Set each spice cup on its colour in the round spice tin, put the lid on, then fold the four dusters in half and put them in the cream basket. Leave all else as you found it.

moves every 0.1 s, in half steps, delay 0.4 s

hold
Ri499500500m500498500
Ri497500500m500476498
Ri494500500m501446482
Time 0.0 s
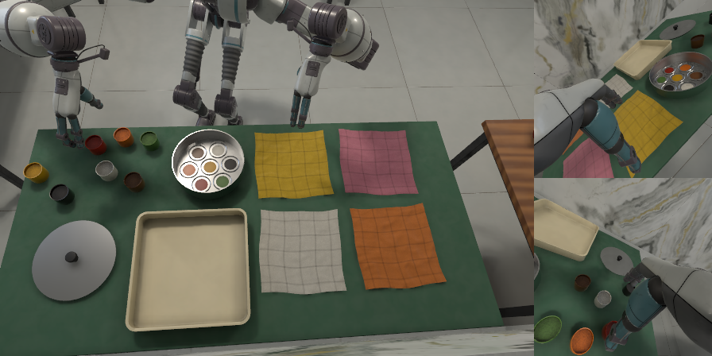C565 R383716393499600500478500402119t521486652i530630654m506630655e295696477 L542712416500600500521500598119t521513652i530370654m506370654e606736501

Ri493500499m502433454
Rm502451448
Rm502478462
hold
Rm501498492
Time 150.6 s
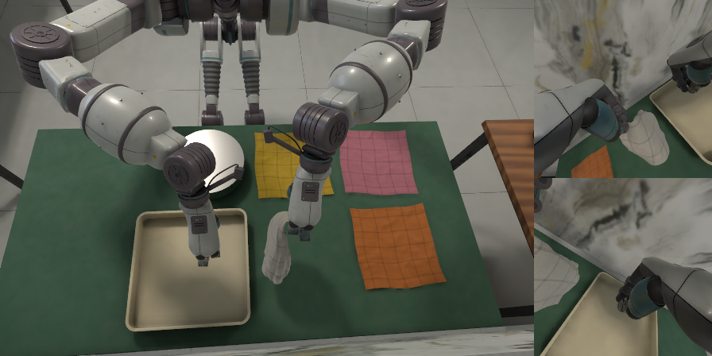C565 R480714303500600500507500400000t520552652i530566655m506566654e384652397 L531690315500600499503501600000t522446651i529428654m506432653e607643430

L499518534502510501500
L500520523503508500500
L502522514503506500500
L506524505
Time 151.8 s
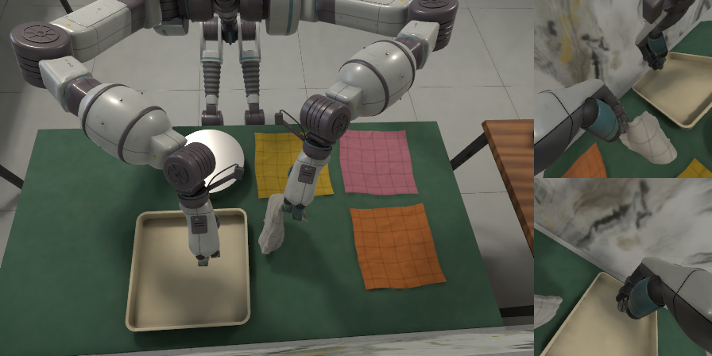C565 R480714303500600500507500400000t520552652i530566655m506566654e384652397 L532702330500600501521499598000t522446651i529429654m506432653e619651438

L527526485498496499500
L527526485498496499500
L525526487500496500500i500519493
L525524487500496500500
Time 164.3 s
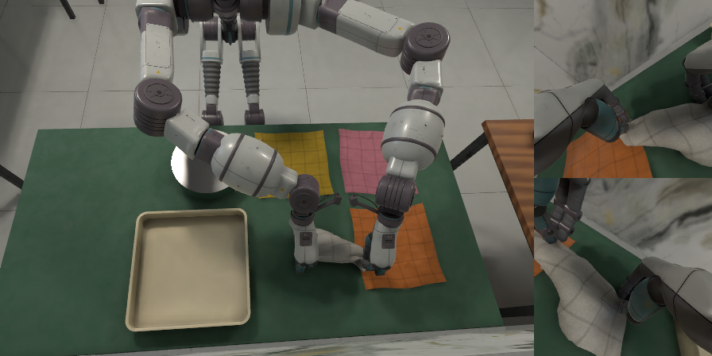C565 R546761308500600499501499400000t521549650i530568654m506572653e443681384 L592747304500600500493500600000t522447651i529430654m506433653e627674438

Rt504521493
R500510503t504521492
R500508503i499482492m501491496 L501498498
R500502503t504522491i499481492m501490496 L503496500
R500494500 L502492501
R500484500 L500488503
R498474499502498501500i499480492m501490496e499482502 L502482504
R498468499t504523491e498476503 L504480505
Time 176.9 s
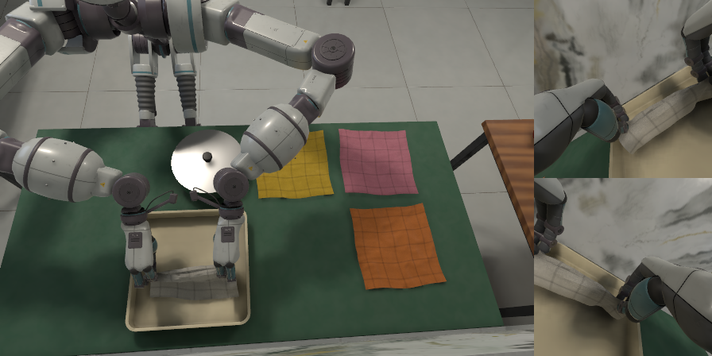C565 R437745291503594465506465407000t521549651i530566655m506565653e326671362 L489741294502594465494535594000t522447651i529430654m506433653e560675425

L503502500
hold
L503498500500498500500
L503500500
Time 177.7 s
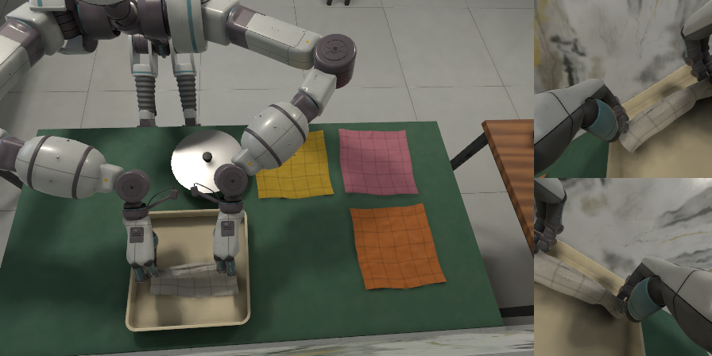C565 R437747294503593463506462408000t521549651i530566655m506565653e325671362 L488742297502593463494538592000t522447651i529430654m506433653e561678427

R496516512493500500500 L502518514493500500500
R496518512493502500500 L502518514493498500500
R496518512493502500500 L502518514491498498500
R496518512493500500500 L502520517491500498500
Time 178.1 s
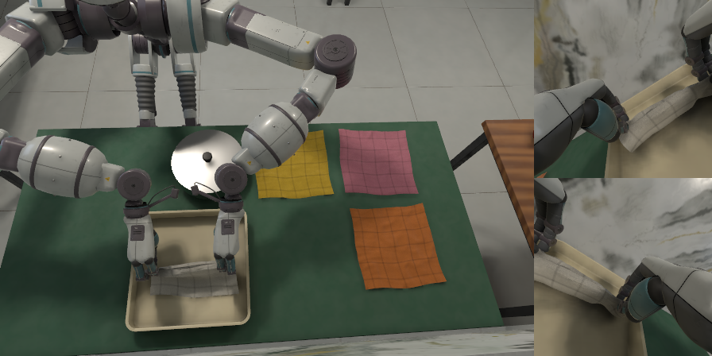C565 R436748295503592460506460409000t521549651i530566655m506565653e325672362 L488744298503592460494540592000t522447651i529430654m506433653e562679428

R496518512492500501500 L503520515493500500500
R497518510492500501500e504508498 L502520514493500500500
R497518508493500500500e504510498 L503520512493498500500
R496518505493502500500e504510498 L504520511493498500500
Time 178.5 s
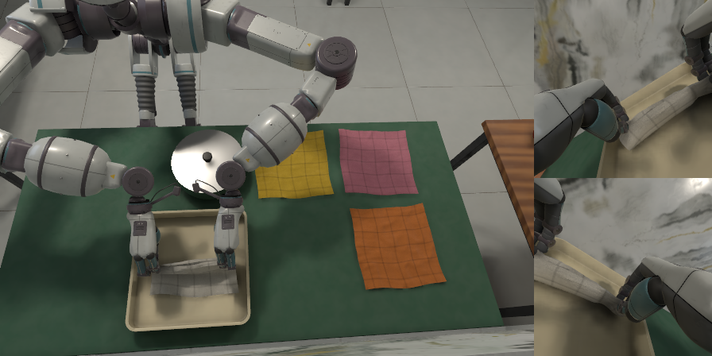C565 R436751297503589455506455411000t521549651i530566655m506565653e325675361 L488748301503589455494545589000t522447651i529430654m506433653e563683430

R496520505493502500500 L503520510493500500500
R496516505494500501500 L501518508493500500500
R495516504496500502500 L502516507494500498500e500504500
R497510500 L503510502e498492496
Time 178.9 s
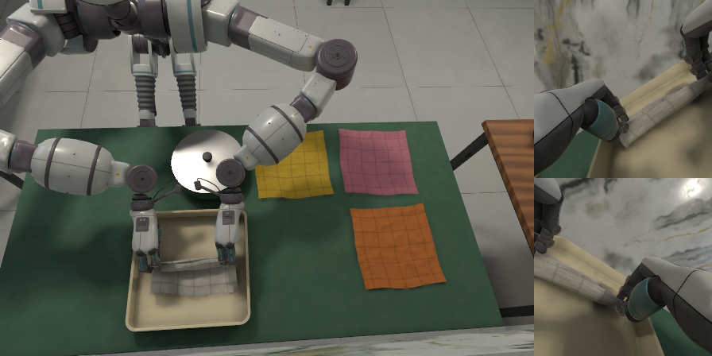C565 R436755300504587450506450414000t521549651i530566655m506565653e325677361 L488752304503587450494550586000t522447651i529430654m506433653e565686433

R497506500 L504506501
hold
hold
hold
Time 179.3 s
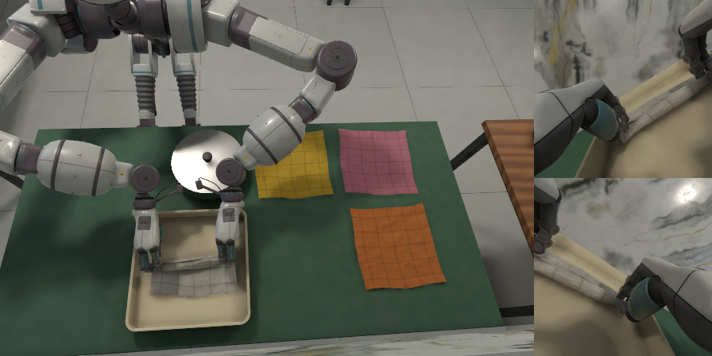C565 R436758301503584446506446416000t521549651i530566655m506565653e326680360 L488755306503584446494554584000t522447651i529430654m506433653e565689433

R497500500498500499500 L504500501
R496500502 L505500504
R495500506 L505500506
R495498506499502502500 L504498508498500499500
R496498505t503518494i499486494m500497498 L505498506t502485494i500514494m500503498
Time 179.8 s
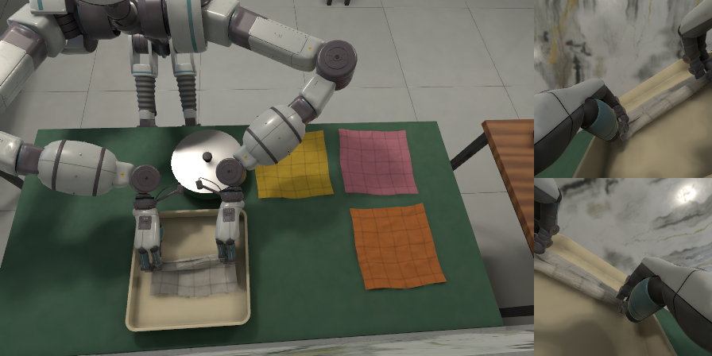C565 R436758301503584446506446416000t521549651i530566655m506565653e327680360 L488755306503584446494554584000t522447651i529430654m506433653e565688433

R496498502t501506499i499496498m500502500 L505498504t500498499i500505498m500499500
R496498499t500494502i499507500m500508502 L504498501t499510502i501497500m500494501
R496498499t500495502i499504500m500505502 Lt499509502i500498500m500496501
R497498500t500491502i500507500m500508502 L503498500t498512502i500494501m500494501
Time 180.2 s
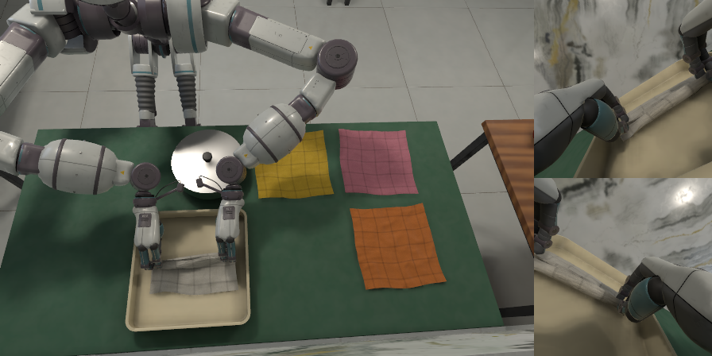C565 R436757302504584445505445417000t521549651i530566655m506565653e326681360 L488755308503584445495555584000t522447651i529430654m506433653e566688434

R502496501t500497500i500502500m500502500 L502496501t499506501i500497501m500498501
R502496501t500496500i500504500m500504500 Lt500508500i500495500m500495500
Rt500500499i501500500m500500499 L499498502t500504500i500499500m500499500
R500498500t500497500i500503500m500503500 L499498502t500507500i500496500m500496500
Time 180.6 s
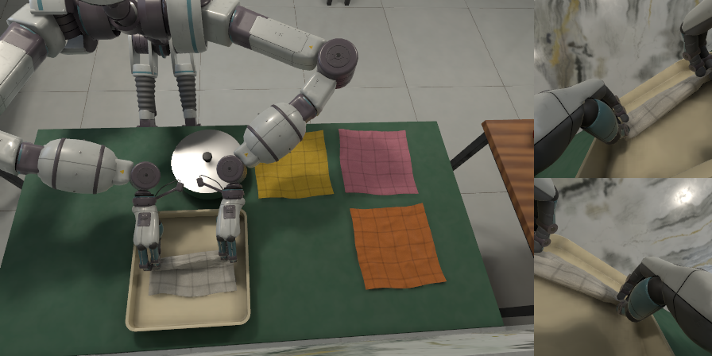C565 R435757303503584445505445417006t521545653i529572655m506572655e326681360 L488755308504584445495555584006t522454653i530428654m506428654e566688435

R499496502t500499500i500501500m500501500 L500496500t500504500i500498500m500498500
R499494504t500495500i500505500m500504500e504490501 L502494501t500504500i500495500m500495500
R501492506501500498500t500498500i500501500m500501500 L499490504502500501500t501500500i500498500m500498500
R500484510503500500500t500496500i500504500m500504500 L499484512504500501500t500503500i500495500m500495500
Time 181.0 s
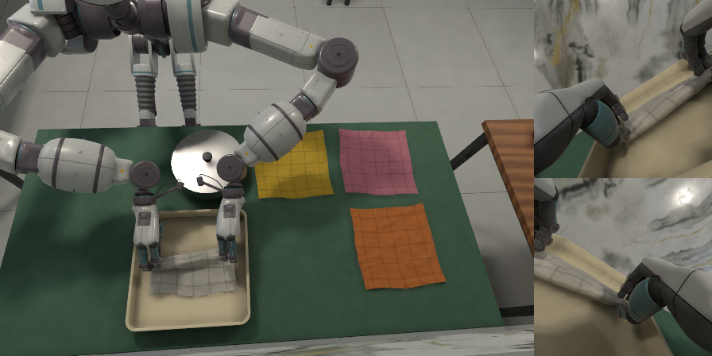C565 R435756303503584445505445417013t521541653i530575655m506575654e326680361 L488754308504584446495555584017t521461653i530424655m506424654e566688435

R498480516504500501500t500499500i500501500m500502500 L499480514504500501500t500501500i500498500m500498500
R498474519507500500500t500496500i500505500m500505500 L498474516504500501500t500505500i500495500m500495500
R500472520507500500500t500499500i500501500m500501500e492478504 L497472518507500500500t500502500i500498500m500498500
R500470520507500500500t501496500i500504500m500504500e496472505 L498472519507500500500t500505500i500495500m500495500
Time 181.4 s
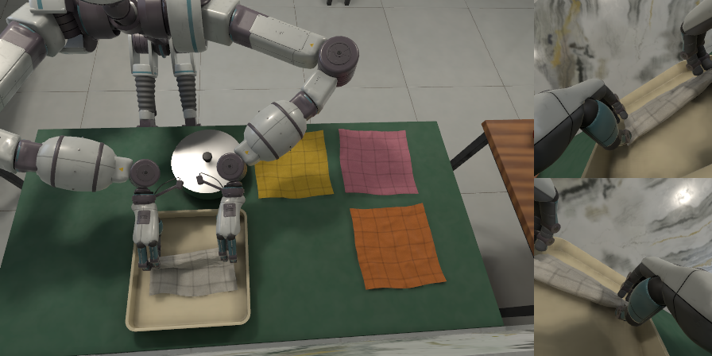C565 R435755304504584446505446416020t521538653i530578655m506578654e326679361 L488752309503584446494554584025t521465653i530420655m506420654e566687436

R498472519509500502500t501498500i500501500m500501500e491474506 L499472517510500500500t500501500i500499500m500499500
R499468514514500501500t500495500i500505500m500504500e490470507 L499468512514500501500t500504500i500496500m500496500
R499470512522500501500t500499500i500501500m500501500 L498470509522500501500t500502500i500499500m500498500
R501464506527500501500t500496500i500504500m500504500 L500466503526500502500t500505500i500495500m500495500
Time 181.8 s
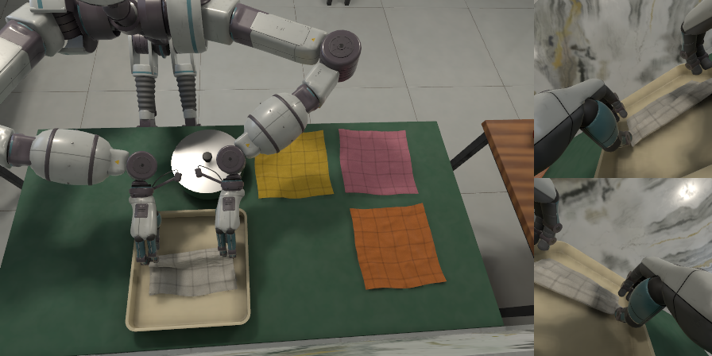C565 R435749308503586450505450414026t521535653i530581655m506581654e324675362 L488747313503587450494550586033t521469653i530416655m506416654e567684439

R501466506532500501500t500499500i500501500m500501500 L500468500532500501500t500502500i500499500m500499500
R501466506533500503500t500495500i500504500m500504500e496466509 L500466500533500503500t501504500i500496500m500496500
R500464503534500501500t500499500i500501500m500501500e496466509 L500464500533500503500t501502500i500499500m500499500
R502464504533498500500t500496500i500504500m500504500e497474508 L500466500533498503500t500505500i500495500m500495500
